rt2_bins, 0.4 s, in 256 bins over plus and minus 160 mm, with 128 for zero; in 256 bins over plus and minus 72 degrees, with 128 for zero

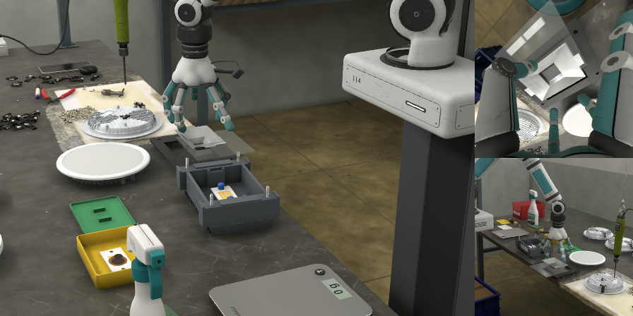R 384 -355 93, 0 1 -100, 100 -8 0, 93, tips 0 -55 147, 113 -37 129, 32 44 147, -32 44 147, -113 -37 129. Camera 1080 1187 716, -42 -82 -39, -89 46 0

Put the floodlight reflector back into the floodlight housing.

0 128 128 125 128 128 129 104 128 128 128 128 128 128 128 128 128 128 128 128 128 128 128
